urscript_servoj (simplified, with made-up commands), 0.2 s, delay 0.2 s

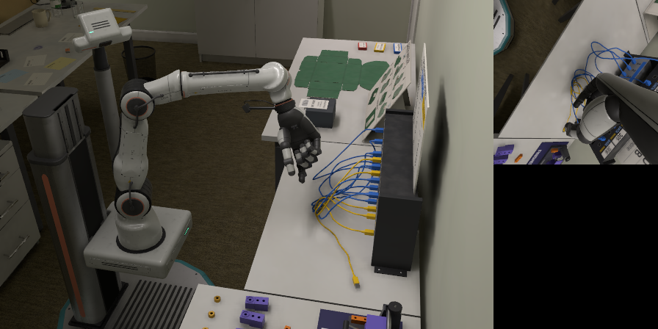R joints -20 4 87 -51 86 -85, 596 34 182, 24 -81 -54, 37 59 -72, 27, tips 21 33 176, 22 100 178, 9 62 106, -14 57 94, -30 55 85. Torso joints 237. Base. Camera 818 -1356 1144, -22 81 -55, 97 24 -3
servoj([-0.3477, 0.0628, 1.5223, -0.8853, 1.5011, -1.4844])
rq_move(205)
set_thumb([0.021, 0.033, 0.176])
set_index([0.022, 0.100, 0.178])
set_middle([0.009, 0.062, 0.106])
set_ring([-0.014, 0.057, 0.094])
set_little([-0.030, 0.055, 0.085])
set_torso([0.237])
set_base([0.000, 0.000, 0.0000])

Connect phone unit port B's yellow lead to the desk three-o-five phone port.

servoj([-0.1434, 0.0547, 1.5119, -0.6519, 1.3980, -1.4201])
set_index([0.021, 0.100, 0.178])
set_middle([0.008, 0.062, 0.106])
set_ring([-0.014, 0.058, 0.093])
set_little([-0.030, 0.056, 0.084])
